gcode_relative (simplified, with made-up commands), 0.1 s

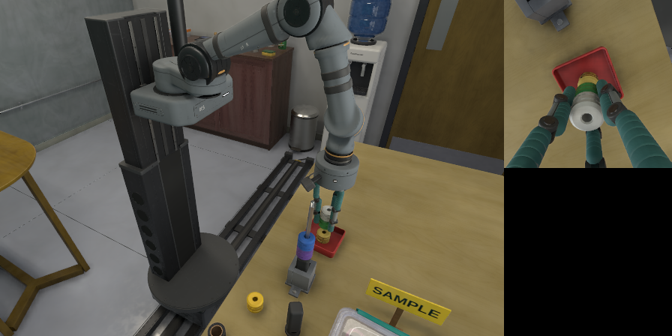R 580 -66 80, 2 0 -100, -97 -23 -1, 36. Camera 675 -681 654, -39 73 -57, 88 47 0

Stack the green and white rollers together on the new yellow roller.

G91 G1 X-4.3 Y-5.9 Z20.6 A-0.2 B0.3 C-0.5 S31.2
